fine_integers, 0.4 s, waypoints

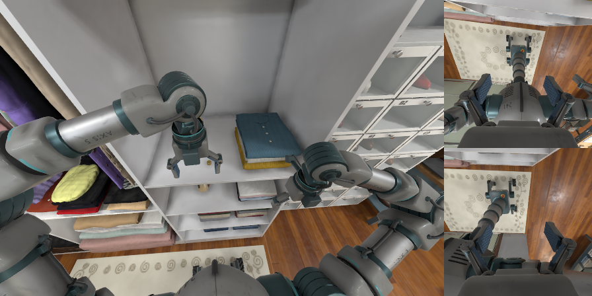R 241 -264 157, 0 1 -100, 1 -100 -1, 96. L 312 13 288, 0 0 -100, 0 -100 0, 96. Base. Head -8 46. Camera 70 -26 624, 69 -9 -72, -13 -99 -1
24083,-26386,15678,-31347,-95,28,9600,31243,1265,28772,-31369,-22,3,9600,0,0,0,-1314,7943

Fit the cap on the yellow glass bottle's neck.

24230,-25927,15737,-31388,-85,43,9598,31424,1786,28733,-31418,-31,5,9599,-211,-1826,-1,-1310,7944
